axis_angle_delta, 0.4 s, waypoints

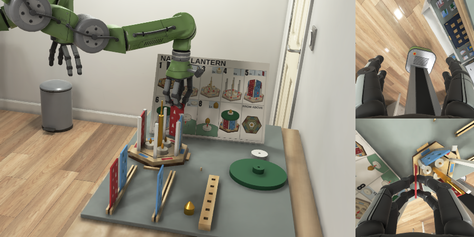R 619 -194 174, 0 0 -100, -94 -35 0, 0, tips 18 -5 146, 18 9 146, -18 9 146, -18 -5 146. L 345 171 222, 0 0 -100, 20 -98 0, 126, tips 18 74 147, 18 -74 147, -18 -74 147, -18 74 147. Base. Camera -70 -1344 657, 48 79 -37, 87 -49 7

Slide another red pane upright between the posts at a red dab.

right position: -0.1 -0.2 -0.6; rotation: 0.34 0.34 -0.88 0.2; thumb: 0.0 1.3 -0.7; index: 0.0 -1.9 -0.9; middle: 0.0 -1.9 -1.0; ring: 0.0 2.0 -1.0
left position: 0.0 -0.1 0.0; rotation: -0.31 -0.37 -0.88 0.4
base: 0.0 0.0 0.0
